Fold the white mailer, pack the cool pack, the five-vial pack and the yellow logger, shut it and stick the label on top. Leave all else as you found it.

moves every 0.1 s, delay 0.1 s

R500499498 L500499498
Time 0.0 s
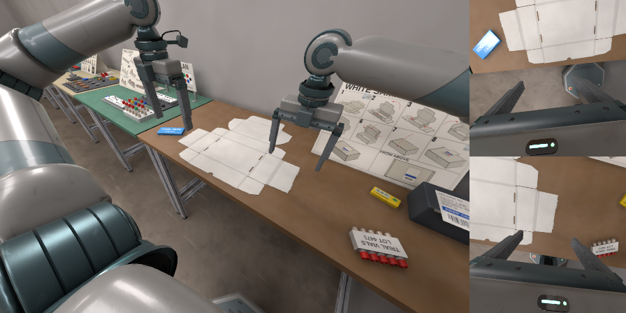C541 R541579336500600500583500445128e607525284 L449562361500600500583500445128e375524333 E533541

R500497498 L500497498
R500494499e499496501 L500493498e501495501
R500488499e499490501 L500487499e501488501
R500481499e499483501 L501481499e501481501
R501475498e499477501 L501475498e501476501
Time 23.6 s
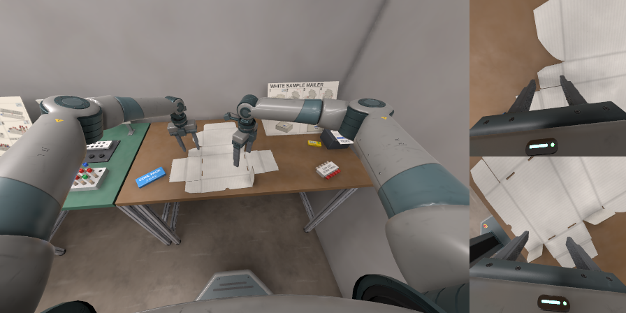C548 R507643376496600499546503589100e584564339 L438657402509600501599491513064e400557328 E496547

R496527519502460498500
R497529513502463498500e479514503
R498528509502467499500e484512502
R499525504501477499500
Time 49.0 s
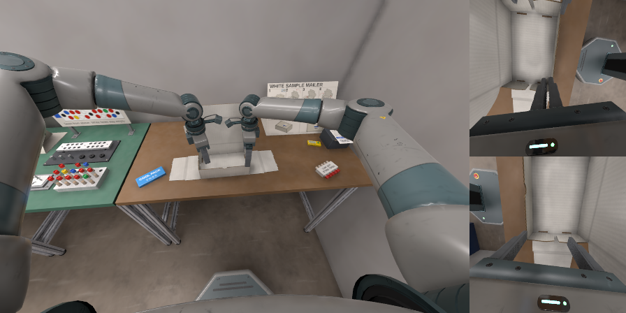C548 R512643379500600498499502600108e586562340 L461633365511599501544496411000e387534322 E496547

L425502520495463488500e441515464
L427505521494463488500
L428511523493463488500
L430517525492463488500
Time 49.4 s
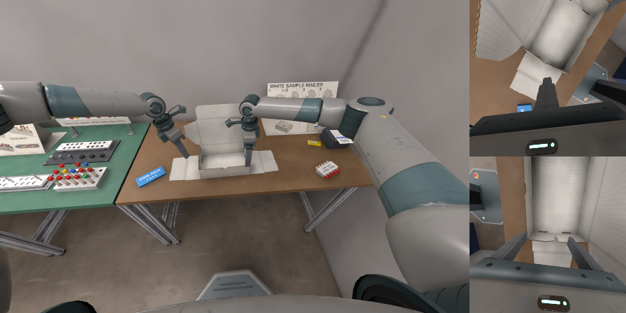C548 R513643379500600498499502600108e586562340 L437634372524597502576482437000e369539310 E496547

L432523527491463487500e474533480
R500510500501500501500 L435528527490464487500e483532486
R502510501501500504500 L446536523488464487500
R504510501500500508500 L458545518488466488500
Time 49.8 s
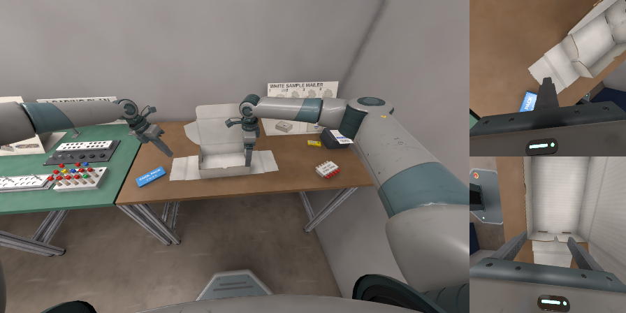C547 R513643379500600498499502600107e587562340 L416643381538593504590464476000e361550304 E496547

R506510501500500511500 L475548511489470489500
R508510501499501512500 L488544505491476492500
R508510502500500509500 L498530502494485495500
R507510501 L503515501
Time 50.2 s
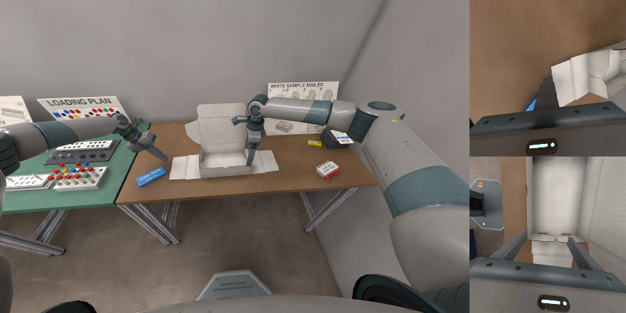C547 R514642379488599497499503600107e595565337 L409657384546589505588453508000e362562304 E496547

L514505502
L524501503e510498510
R500511500501500496500 L526495502
R499511500501500492500 L522486501
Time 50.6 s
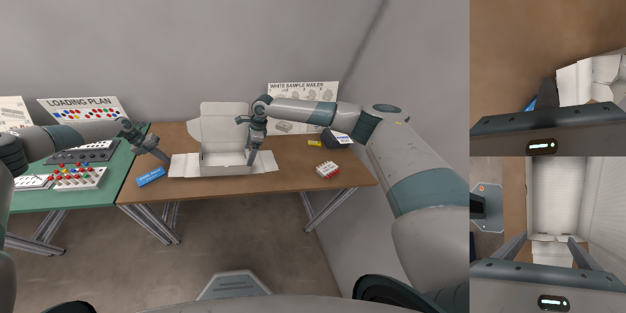C548 R514642379486599497499503600107e596565337 L415659384547588506588453510000e364562306 E496547

R497511500502500489500 L519473497500500503500
R495511499502500488500 L523461494499500505500
R497510500 L530454489499500507500e505459506
R497510500502500496500 L536453486498501509500
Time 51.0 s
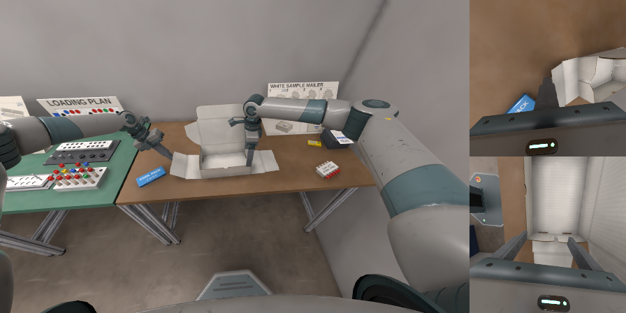C548 R514643379500600498499502600107e588563340 L421648383542590506590457511000e364553306 E496547

L542457485498501510500
L546461485498501511500
L551468486498500511500e532460521
L554473488499500510500e538463524
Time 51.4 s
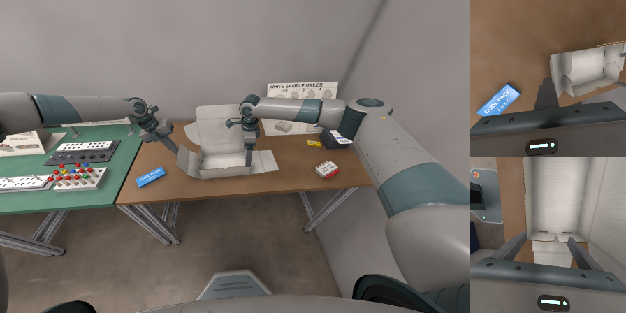C548 R513643379501600498499502600108e586563340 L434635379532595504594468511000e369539311 E496547

L551480493499500507500e538472523
L544486497499501504515
L533494501
L525502502500500500540
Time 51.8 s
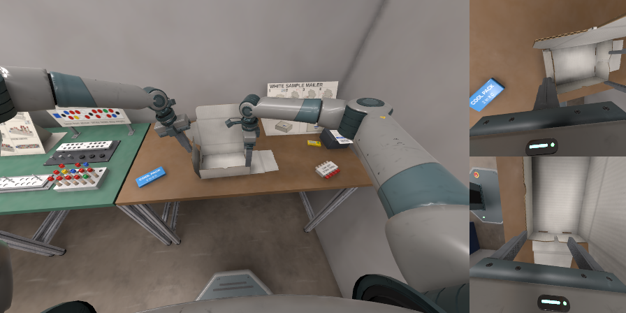C548 R513643379501600498499502600108e586563340 L449630377525597503596475511015e380531317 E496547

L518510502500500499500
L515517502500500499517
L512525501
L511530501e513518511
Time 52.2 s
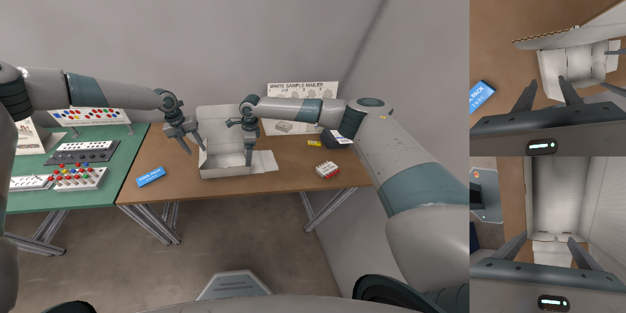C548 R513643379501600498498502600108e586563340 L455634378526597503596474511057e384533320 E496547

L512532501e516517512
L513531501500500501500e517517512
L510529501500500504500
L504527500499500508500e523516514
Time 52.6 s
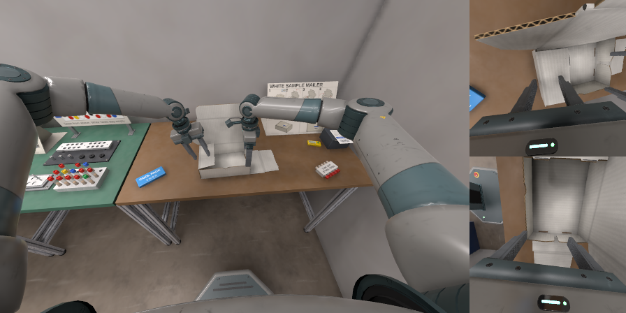C548 R513643379501600498498502600108e586563340 L459644378525597503596475511057e389538324 E496547

L500524500498500513500e526515514
L497522499498500516492e529516515
L495520499498500519500
L492520499498500520488e538511516
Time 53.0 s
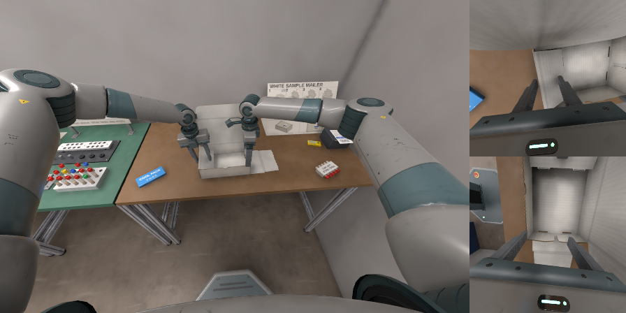C548 R513643379500600498498502600108e586563340 L459651378510600501599490511049e397542328 E496547

L490518499498500520500e537511514
L489515499498500517496e530513511
L488511499499500512500e517511506
L489506499
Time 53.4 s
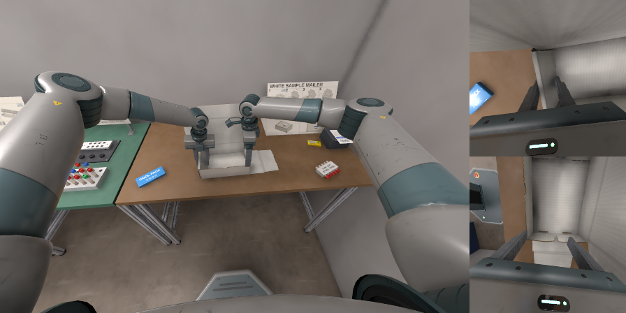C548 R512643379500600498498502600108e586563340 L456656378490600499599510511038e406545332 E496547

L490503499
L490501499500500501468
hold
hold
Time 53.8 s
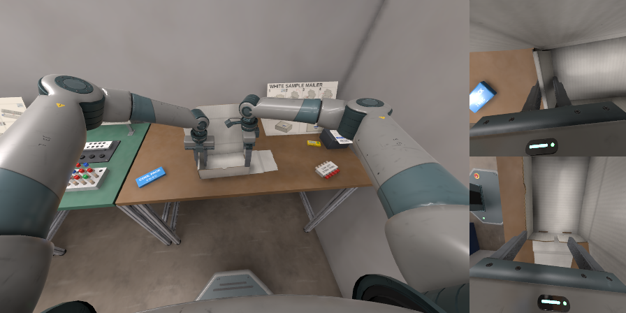C548 R512643379500600498499502600108e586563340 L454656378490599499599510512019e405546331 E496547

hold
hold
hold
L499504499
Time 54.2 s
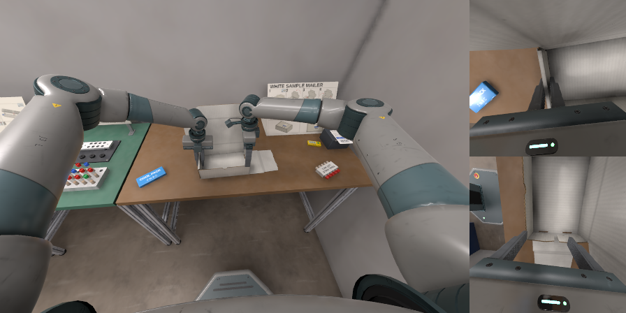C547 R512643379500600498499502600108e586563340 L454656378491600499599509512013e404546331 E496547

L499507499
L499511499
L499515499
L499518499
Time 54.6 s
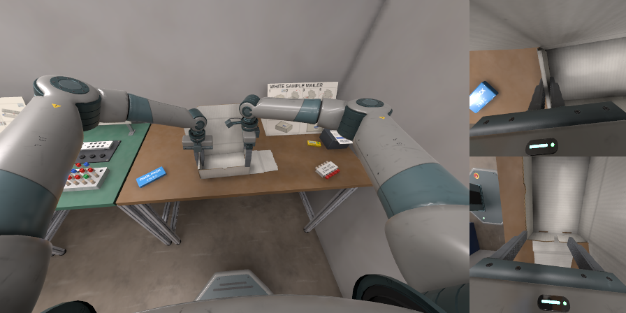C547 R512643379500600498499502600108e586563341 L454656378491600499599509512013e404546331 E496547

hold
hold
L499515499
hold
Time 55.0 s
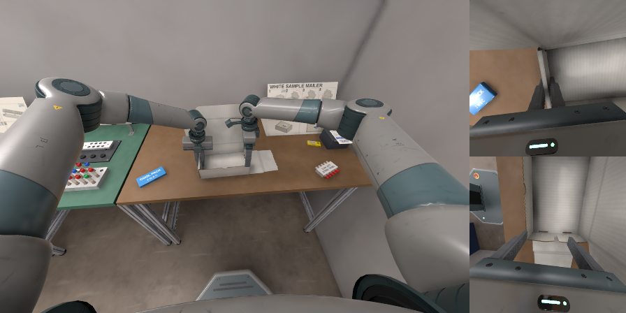C547 R512643380500600498499502600107e586563341 L454658379492600500599508512013e404547332 E496547

hold
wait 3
L499512499499500503500
L500508499499500498500
R501508500 L500505500500500492500
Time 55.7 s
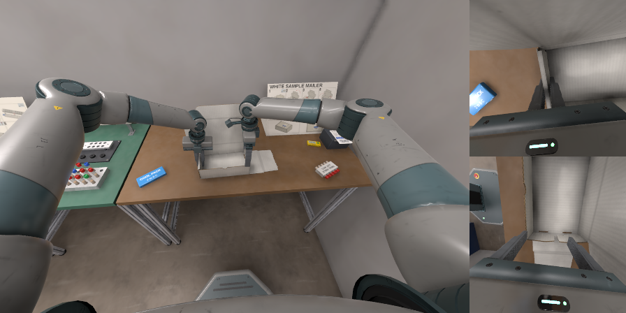C547 R512643380500600498499502600107e586563341 L454658379493600500599507512012e403548331 E496547

R502499500 L500504500500500492500
R505489501501502501500 L499503500500500496495
R518481505501511503500 L498503500500500500495
R532476509500521507460e536489489 L499503500500500501495
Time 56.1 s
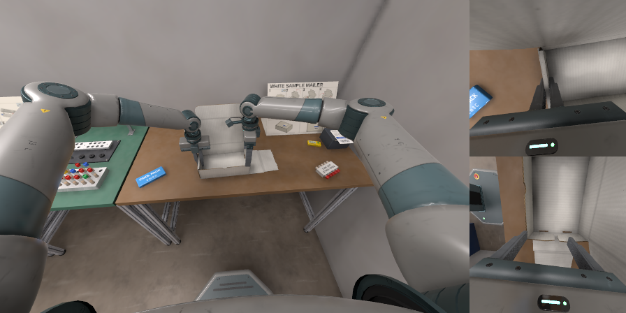C548 R514641379499600498502502600107e589562339 L454657378500600501599500512009e398548328 E496547

R544483511498530510460 L499503499
R551492513496535512460
R553502514494538513460
R554508514492539513460
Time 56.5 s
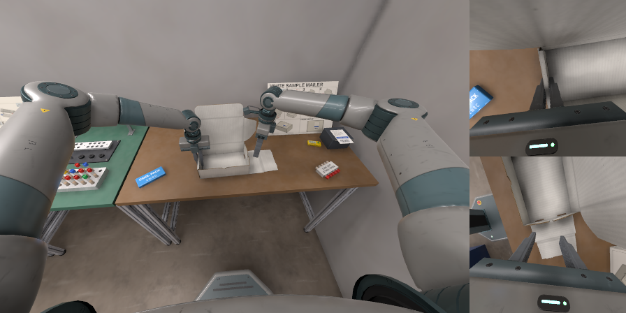C548 R529637383486599498537508593032e605561332 L454657378500600501599500512009e398548328 E496547

R554512513491539513468
R553514512489539513500
R550519511488539512500e530517477
R546526510486538512500e522519481
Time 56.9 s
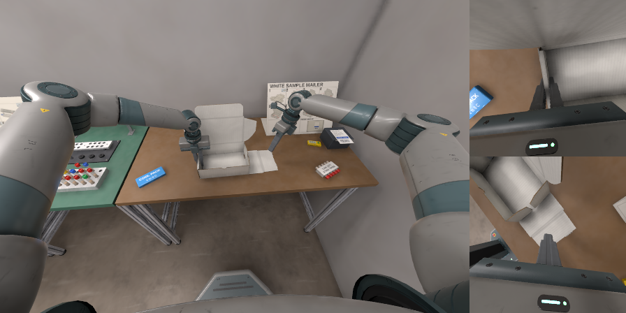C548 R547641387470595496571525566000e619567323 L453658378500600501599500512009e397548328 E496547

R535533508485537512500e513523486 L499503498500500497500
R524539505484536512500e506529489 L498503499500500494500
R512539502485531510500e499528494 L498503498500500491500
R505534501487526508500 L498503498500500490500
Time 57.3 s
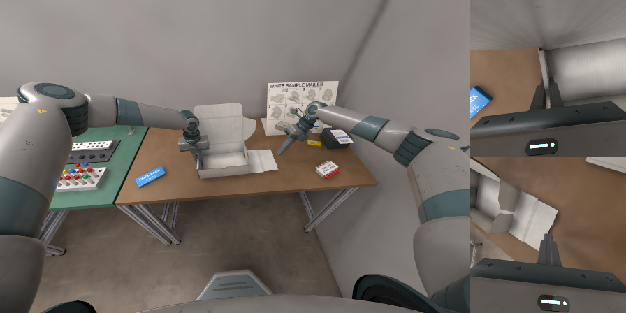C548 R556653390455589494586545526000e623575318 L453658378504600501599496512009e394549327 E496547

R501522500491516505500 L498503498500500492500
R497511499
R487503498
R477500496500501500500
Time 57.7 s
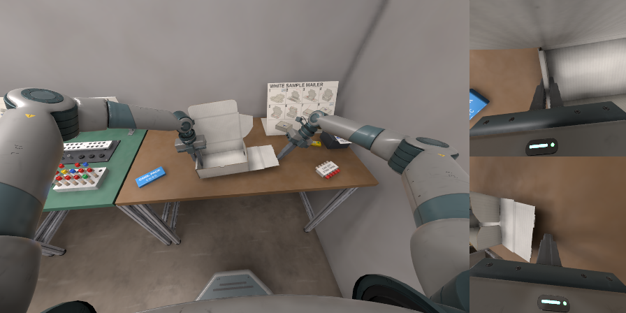C548 R556659390450587494586550510000e622579318 L453657378511599502599489511009e390550325 E496547

R474494496 L500503498499500502500
R477486496 L500503499499500504500e515499507
R481472497501500497500 L500503498498500507500
R479461496501499494500e495476510 L501503498498500509500
